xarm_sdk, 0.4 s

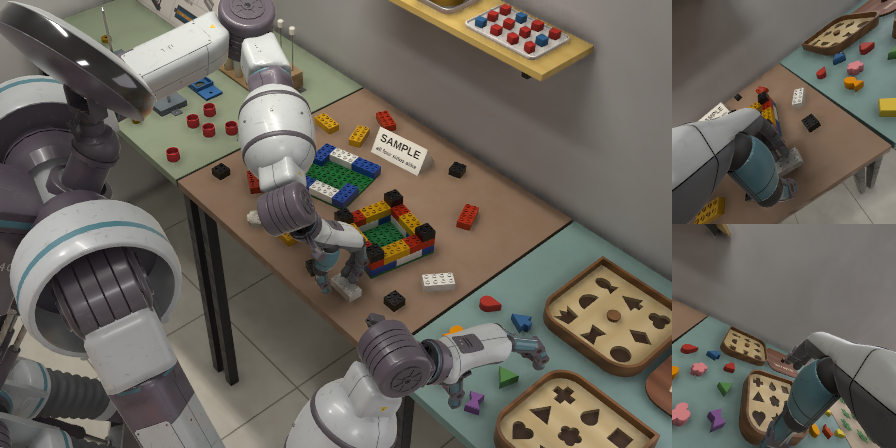R 599 -497 187, 37 -4 -93, 92 -11 38, 119, tips 21 -14 152, 30 130 154, 6 130 155. L 539 -78 51, -7 -1 -100, -98 -17 7, 40, tips 22 -28 153, 30 -89 155, 6 -89 155. Base. Camera 4 -1107 1281, 34 65 -68, 89 -46 -1
right.set_servo_cartesian([598.5, -496.8, 187.2, 158.0, -0.1, 83.2])
right.set_gripper_position(850)
right.move_thumb(21.3, -13.6, 151.9)
right.move_index(29.9, 129.6, 153.6)
right.move_middle(5.8, 130.3, 154.5)
left.set_servo_cartesian([539.0, -77.5, 51.3, 175.9, 0.0, -80.4])
left.set_gripper_position(288)
left.move_thumb(21.7, -27.8, 152.9)
left.move_index(29.9, -88.6, 154.8)
left.move_middle(5.6, -88.5, 154.8)
base.move(0.0, 0.0, 0.0)

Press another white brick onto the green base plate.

right.set_servo_cartesian([598.5, -496.9, 187.0, 158.0, -0.1, 83.2])
right.move_thumb(21.2, -13.5, 151.9)
right.move_index(30.0, 129.5, 153.6)
right.move_middle(5.7, 130.2, 154.5)
left.set_servo_cartesian([537.2, -75.0, 40.8, 176.0, -0.5, -80.4])
left.set_gripper_position(291)
left.move_thumb(21.7, -27.6, 153.0)
left.move_index(29.9, -88.7, 154.8)
left.move_middle(5.6, -88.6, 154.8)
base.move(0.0, -0.1, 0.0)
